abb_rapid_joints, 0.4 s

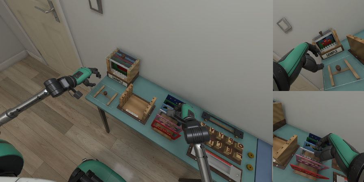R joints 53 47 -40 108 45 -68 50, 587 -156 140, 13 29 -95, 99 -2 13, 10, tips 15 34 125, 24 59 126, 6 59 125, -10 40 66, -22 39 60. L joints 1 53 4 128 27 -51 41, 527 290 130, 46 -13 -88, -89 -7 -46, 34, tips 15 -23 125, 24 -71 125, 6 -72 125, -10 -40 66, -21 -39 59. Torso joints 238. Base. Camera 243 -86 726, 50 22 -84, 52 -85 9
T_ROB_R: MoveAbsJ [53.1,46.8,-40.1,108.4,45.1,-68.3,50.0], vmax, fine, tool0;
T_ROB_R: g_MoveTo 9.7;
T_ROB_R: Set_thumb [15.2,34.2,124.6];
T_ROB_R: Set_index [23.9,58.7,125.7];
T_ROB_R: Set_middle [6.0,58.9,125.1];
T_ROB_R: Set_ring [-9.6,39.9,65.8];
T_ROB_R: Set_little [-21.6,39.1,59.7];
T_ROB_L: MoveAbsJ [1.0,52.6,4.1,128.4,27.3,-50.8,40.7], vmax, fine, tool0;
T_ROB_L: g_MoveTo 33.8;
T_ROB_L: Set_thumb [15.1,-22.6,124.9];
T_ROB_L: Set_index [23.8,-71.1,125.1];
T_ROB_L: Set_middle [6.0,-71.8,124.9];
T_ROB_L: Set_ring [-9.8,-39.9,66.3];
T_ROB_L: Set_little [-21.0,-39.5,59.2];
Set_torso [237.5];
Set_base [0.0,0.0,0.0];

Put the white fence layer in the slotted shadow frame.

T_ROB_R: MoveAbsJ [49.9,46.9,-40.9,107.9,42.8,-64.9,50.3], vmax, fine, tool0;
T_ROB_R: g_MoveTo 10.0;
T_ROB_R: Set_thumb [14.8,33.8,124.9];
T_ROB_R: Set_index [24.0,58.9,125.8];
T_ROB_R: Set_ring [-10.5,40.0,65.8];
T_ROB_R: Set_little [-21.8,39.1,59.5];
T_ROB_L: Set_thumb [15.1,-23.5,124.2];
T_ROB_L: Set_middle [5.9,-71.9,124.8];
T_ROB_L: Set_ring [-10.7,-40.0,65.9];
T_ROB_L: Set_little [-20.6,-39.5,59.1];
Set_base [0.0,0.1,0.0];
